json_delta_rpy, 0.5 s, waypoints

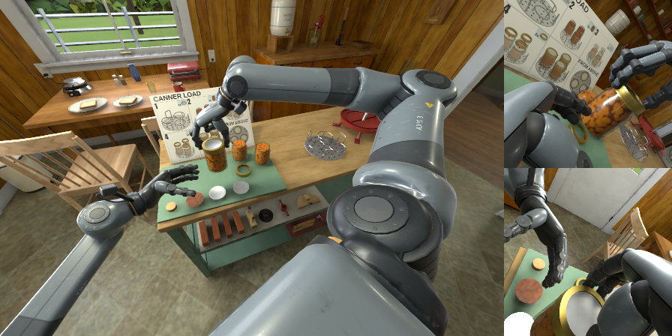R 528 -205 233, -1 -1 -100, 61 79 -1, 64, tips 17 5 124, 27 86 124, 6 86 125, -14 42 56. L 481 -100 173, -45 -89 -12, -89 43 16, 92, tips 17 7 124, 28 -100 125, 6 -101 125, -17 -101 121. Base. Head -37 46. Camera 115 -49 563, 55 -42 -72, -60 -80 0

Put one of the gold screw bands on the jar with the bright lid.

{"right": {"position": {"x": 1.3, "y": 0.5, "z": 3.1}, "rotation": {"roll": 1.0, "pitch": -0.4, "yaw": 60.4}, "grip": 0.52, "thumb": {"thumb_x": 3.4, "thumb_y": 34.3, "thumb_z": -4.9}, "index": {"index_x": -1.0, "index_y": -18.2, "index_z": -0.9}, "middle": {"middle_x": 0.0, "middle_y": -14.0, "middle_z": -2.2}, "ring": {"ring_x": 0.2, "ring_y": -0.3, "ring_z": 0.0}}, "left": {"position": {"x": 59.4, "y": -22.2, "z": 10.0}, "rotation": {"roll": -1.4, "pitch": -2.9, "yaw": 0.2}, "grip": 0.96, "thumb": {"thumb_x": 0.1, "thumb_y": 0.1, "thumb_z": 0.2}, "index": {"index_x": -0.4, "index_y": -0.1, "index_z": 0.0}, "middle": {"middle_x": 0.0, "middle_y": -0.2, "middle_z": 0.0}, "ring": {"ring_x": -0.2, "ring_y": 0.0, "ring_z": 0.0}}}
